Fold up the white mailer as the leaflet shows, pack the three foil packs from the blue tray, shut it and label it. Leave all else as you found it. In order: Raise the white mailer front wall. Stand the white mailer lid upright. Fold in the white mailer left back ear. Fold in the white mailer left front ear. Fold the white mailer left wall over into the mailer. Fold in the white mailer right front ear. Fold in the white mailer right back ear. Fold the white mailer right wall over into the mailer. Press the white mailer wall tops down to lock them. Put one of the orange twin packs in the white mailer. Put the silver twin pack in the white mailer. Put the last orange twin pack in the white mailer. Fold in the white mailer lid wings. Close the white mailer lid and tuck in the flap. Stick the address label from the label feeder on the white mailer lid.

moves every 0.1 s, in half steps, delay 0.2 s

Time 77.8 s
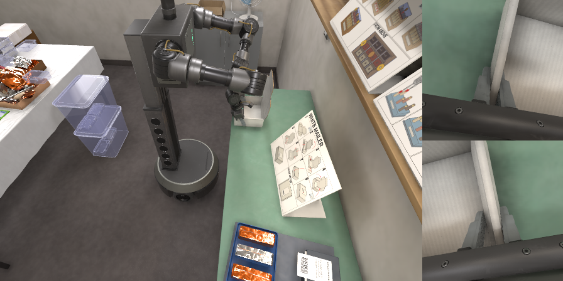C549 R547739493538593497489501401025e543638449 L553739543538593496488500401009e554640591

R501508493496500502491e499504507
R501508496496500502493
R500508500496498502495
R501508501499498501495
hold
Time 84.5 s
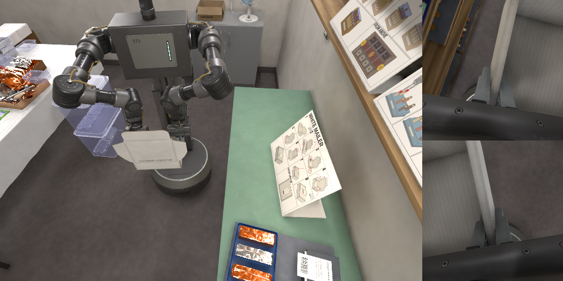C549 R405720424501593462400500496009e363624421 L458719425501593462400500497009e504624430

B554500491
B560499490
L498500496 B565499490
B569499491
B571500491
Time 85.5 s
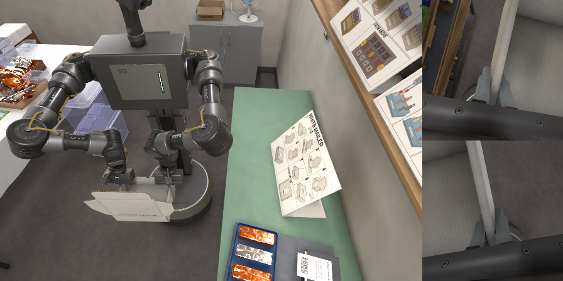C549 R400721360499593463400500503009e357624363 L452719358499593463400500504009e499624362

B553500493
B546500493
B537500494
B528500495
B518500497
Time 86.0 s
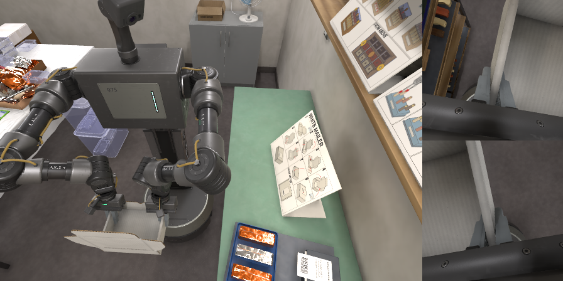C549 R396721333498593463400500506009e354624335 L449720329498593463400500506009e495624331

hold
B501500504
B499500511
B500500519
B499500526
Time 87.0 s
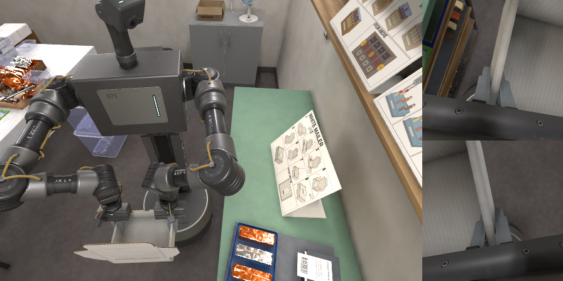C549 R408721324502593463400500495009e364624321 L461720326502593463400500495009e505624329

B498500564
B498500568
B498500573
L500498503 B498500575
R503498500 B498500579
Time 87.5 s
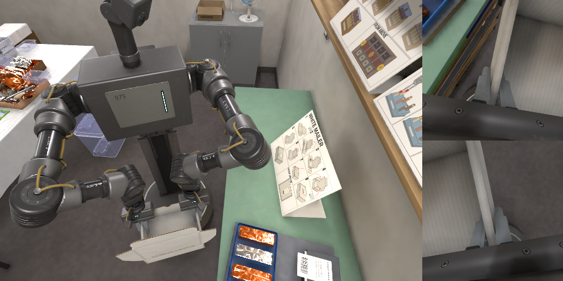C549 R434721324510593464404500473009e390624311 L485719337510593464404500473009e526624349

R503498500500498500500 B498500582
B498500585
B498500586
B498500587
B498500587
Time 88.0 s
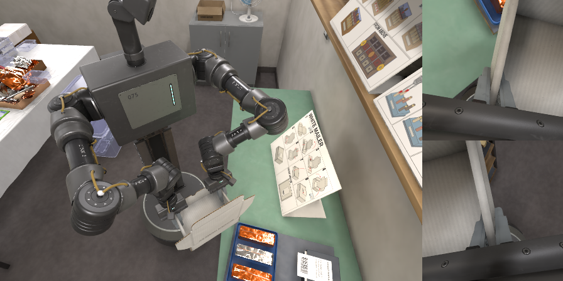C549 R467721332520593469416500445009e428624306 L511719360521593469416500446009e547624383

B498500587
B498500586
B498500583
B498500582
B498500579
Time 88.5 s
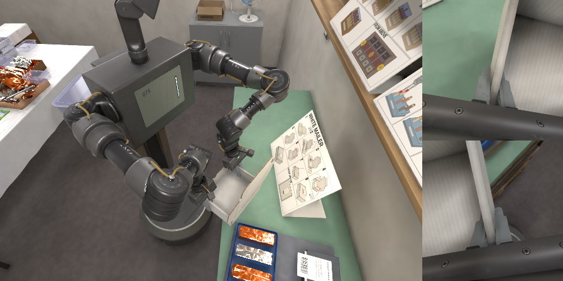C549 R498721350529593477438500422009e469624314 L531719391529593477437500422009e558624424

B498500575
B498500571
B498500567
B499500560
R499500499 L498498496 B499500555
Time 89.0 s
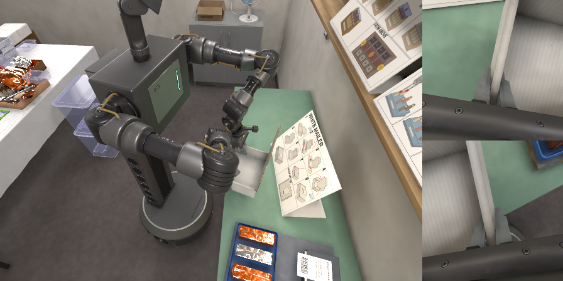C549 R517721372534593485460500409009e501624332 L539719420534593485459500409009e556624463

B499500550
B499500544
B499500536
R499498499500500500500 B499500529
B499500522
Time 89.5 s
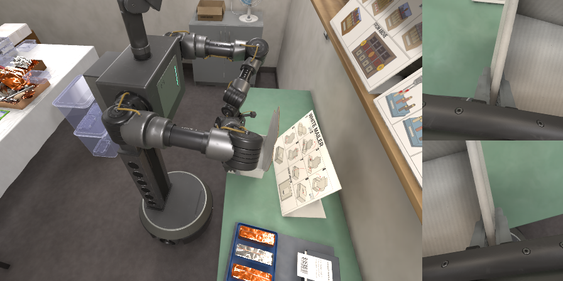C549 R528721391536593492478500402009e521624349 L540719442536593492477500403009e549624488

B499500515
L501498496
hold
hold
L500500497
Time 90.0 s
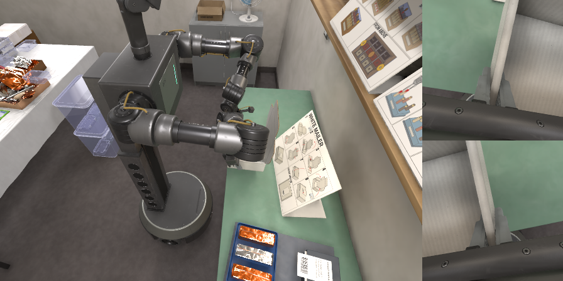C549 R531721399537593494485500401009e526624356 L539719451537593494484500401009e544624497

hold
hold
hold
R499534501 L500532497
R500568500 L500566497
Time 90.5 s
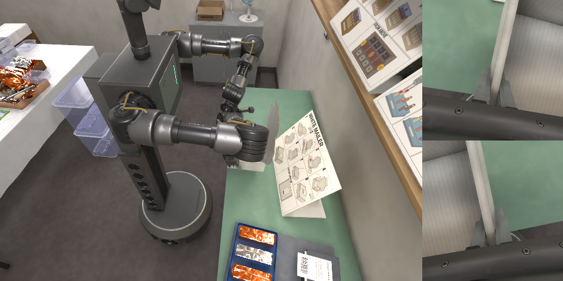C549 R531721399537593494485500401009e526624356 L539719450537593494484500401009e544624496

R499588501 L500588497
R501582501 L501584499
R499564501 L500564500
R497538503 L499536499
R499516501 L499514499
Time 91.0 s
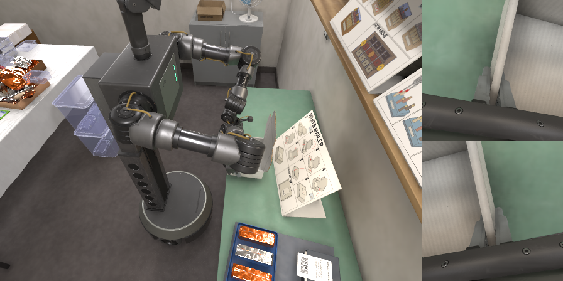C549 R531737398537593494485500401009e524637355 L540736450537593494484500401009e543637498

hold
hold
R499500501
hold
R499500501501500501515 L499500499499500501515
hold
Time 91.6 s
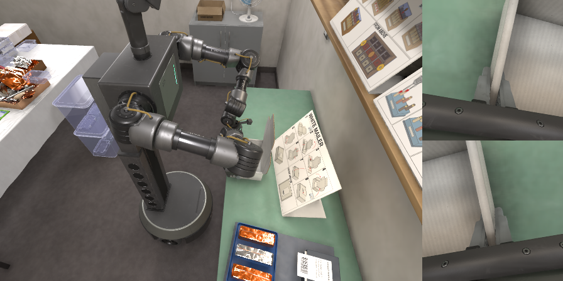C549 R531741398537593494485500401009e523641354 L539739450537593494484500401009e542641498

hold
L500500500
R499476499 L500478500
R497434500e513444509 L496438499e509446487
R504412493e513422501 L503418506500498500500
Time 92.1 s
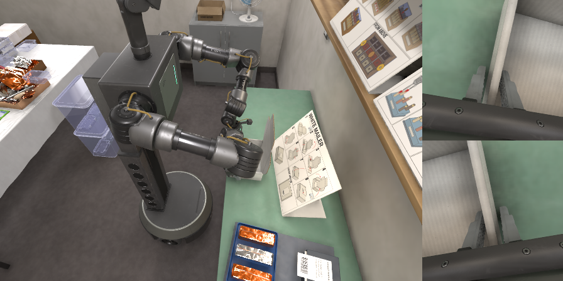C549 R531740399537593495485500401024e523641354 L539739450537593494484500401024e542641499

R517424478 L519428515
R521460474 L526464519
R515498484 L517500511
R505516494 L507518504
hold
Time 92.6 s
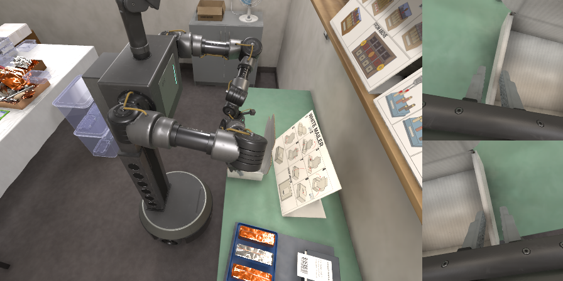C549 R533725395537593495485500401024e525628350 L542725452537593494485500401024e544629501

hold
hold
R500512497499500501500
hold
R500514497 L501516501
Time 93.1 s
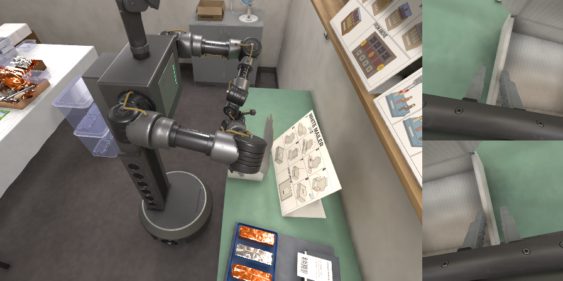C549 R534726395538593495485501401024e524629349 L543726452537593493485499401024e544629502

R501520499 L501520501
R501522499 L501522501
hold
R500520497 L502522504
hold
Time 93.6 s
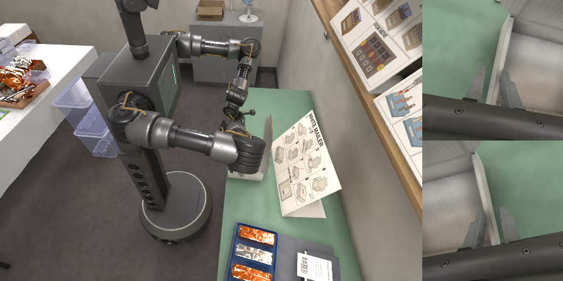C549 R534726395538592495485501401024e524629349 L543726452538592493485498401024e544630502

hold
hold
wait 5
R497488497 L499490504
R494460495 L496462507
R498458496 L499460504
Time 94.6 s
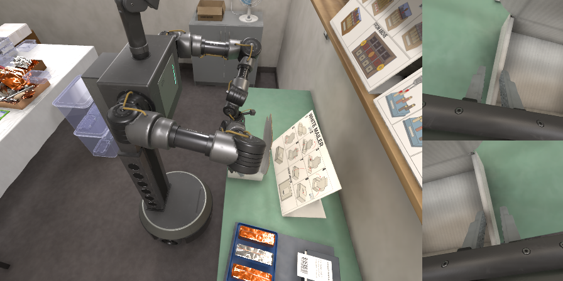C549 R534726395538592495485501401025e524629349 L542726452538592493485498401024e544630502

R496478499 L494478503
hold
hold
L503502500
hold
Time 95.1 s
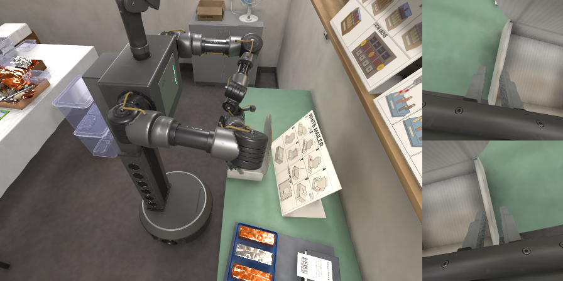C549 R533720395537593495485500401024e525624350 L542720453537593494485500401024e545625502

hold
R496500502
hold
hold
hold
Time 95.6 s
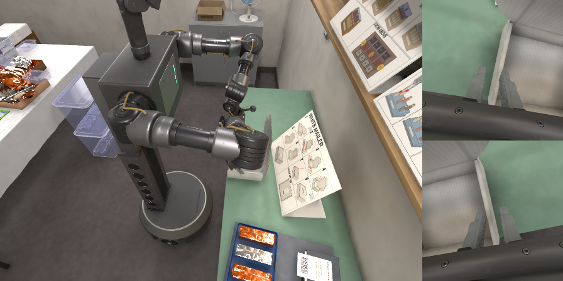C549 R533720395537593495485500401024e525624350 L542720453537593494485500401024e545625502

R495474482500500497518 L496492516489492506503
R487448464500500494536e496440483 L493482534477484514507
R485440451500500492500e492434471 L494476548468480517500
R486454447498500493534e487452461 L492476550468480517503
R491474435498502496500e479474440 L492476547468480517500
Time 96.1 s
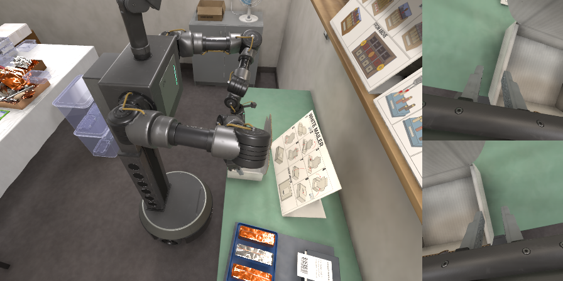C549 R531714390540592495485501401036e525619348 L541718457532594488492490401031e544624511

R495492425499504499500 L494476543470480518503
R502502418500506500500 L494476543470480518500
R506502413500506500500 L494476543470480518503
R511502407500506500500 L491476546470480518500
R515500403500504500500 L492478544471482517500
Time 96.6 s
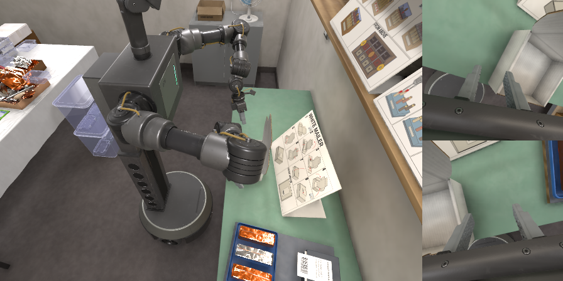C549 R530709372542591493482500402062e518612332 L540712469522592467513464408040e534625546

R521500397500504500500 L497486527481488509500
R525500393500504500500e405504400
R529502391500506500500e405502417 L500500497499500501500
R532502391e410504429
R530500395501504499500e417506440
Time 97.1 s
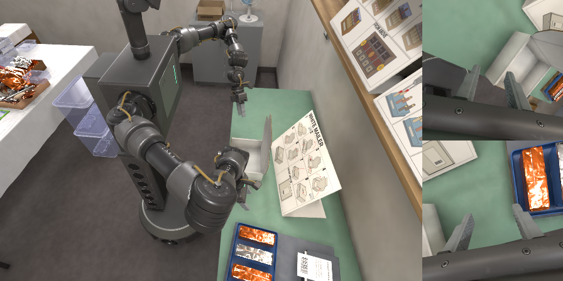C549 R535709347541591491478500402062e497615303 L539708476518587455526451417040e520627566

R528500401
R518496435
R506500473500502500500
hold
R503500503
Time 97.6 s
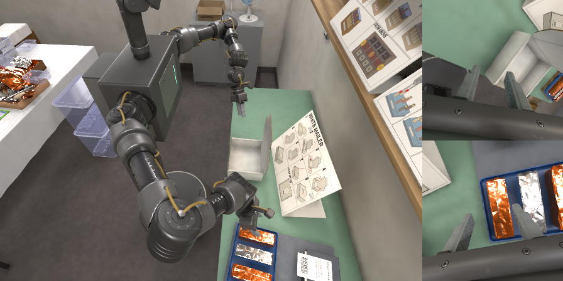C549 R541710325541591490476501403062e478616290 L539708476517587455526452417040e520627566

hold
R499500501
hold
L497500500
hold
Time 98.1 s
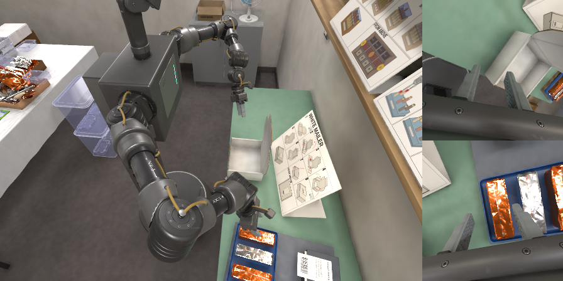C549 R541710325541591490475501403062e478616290 L539708476517587455526452417040e520627566

L499500501
hold
hold
R502538491500502500500
R505574483
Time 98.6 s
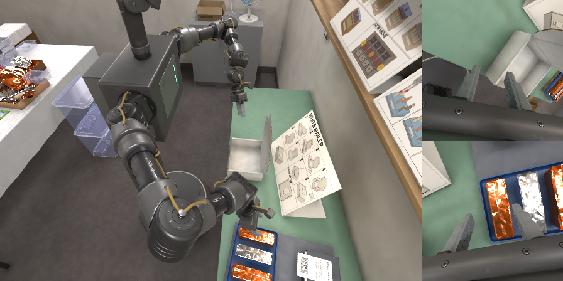C549 R541710325541591490475501403062e478616290 L538708476517587455526452417040e520627566

R503590481500504500500
R504580487
R503566494e516534515
R501550499e515522511
R501528501e507516507
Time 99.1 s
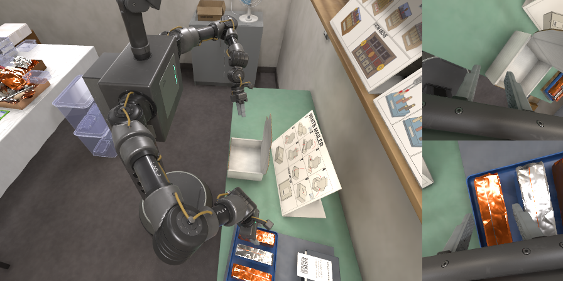C549 R542727322541591489473501404062e480625291 L539708476517587455526452417040e520627566

hold
hold
R500500497500500500497
hold
R500500500500500500496
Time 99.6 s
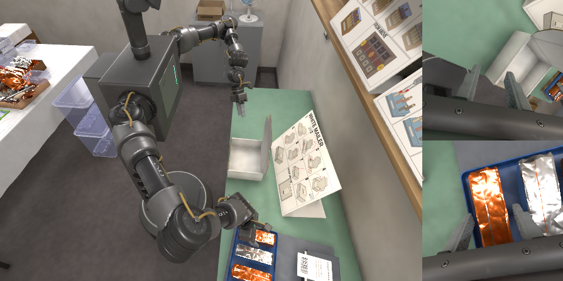C549 R542732322541591489473501404062e482628292 L538708476517587455526452417040e520627566

R500500500500500500497
hold
R500500500500500500497
hold
R499498501500500500497
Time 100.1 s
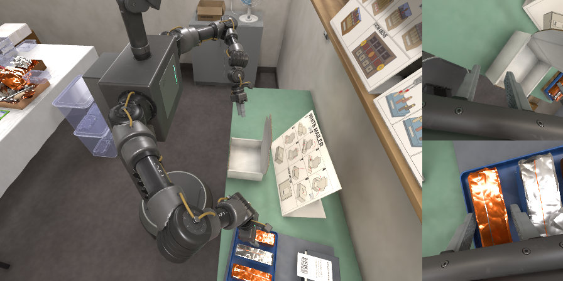C549 R542732322541591489473501404053e482628292 L538708476517587455526452417040e520627566

hold
R500500500500500500497
hold
R500500500500500500497
hold
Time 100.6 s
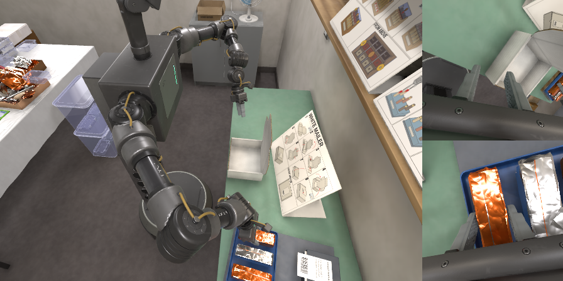C549 R542732322541591489473501404047e482628292 L538708476517587455526452417040e520627566

R500500500500500500497
hold
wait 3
R499460510
R501422525
R510408555
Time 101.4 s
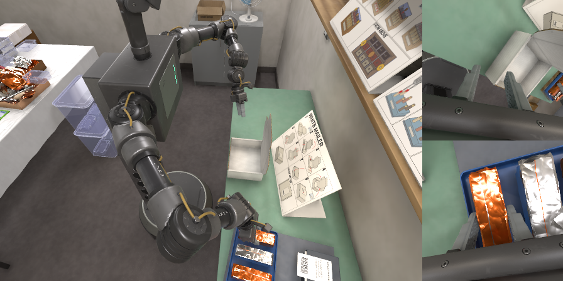C549 R542732322541591489473501404044e482628292 L538708476517587455526452417040e520627566

R515424581
R515450600e580466554
R508474607499496501500e588476567
R488492608499494501500
R470496608500492500500
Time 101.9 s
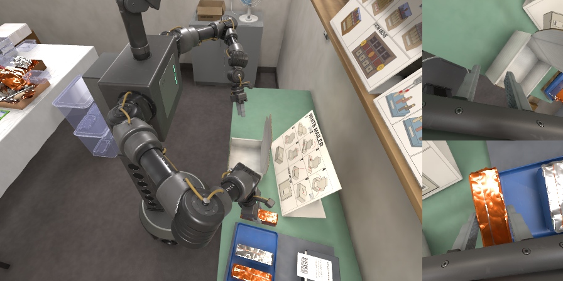C549 R544715337541590489473501404044e490619297 L538708476517587455526452417040e520627566

R454498607500490500500
R447498609500490500500
R451500610500490500500e580496614
R461500611500492500500
R480498609500494500500
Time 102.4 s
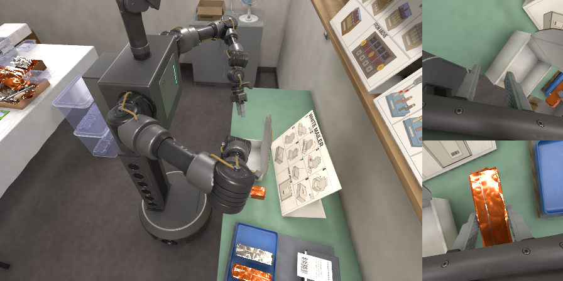C549 R535714366542590492480501402044e509619317 L538708476517588455526452417040e520627566

R495498609500496500500e555484642
R508500610e545476647
R514502610499498501500e530480636
R518502614
R521504614
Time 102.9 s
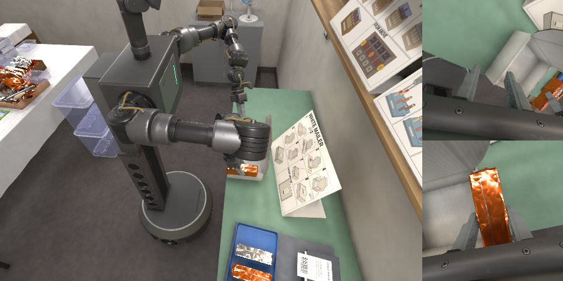C549 R533714394542590494485501401044e525616351 L538708476517587455526452417040e520627566

R522506612
R525506612
R529506613
R529504605e493510588
R520502570
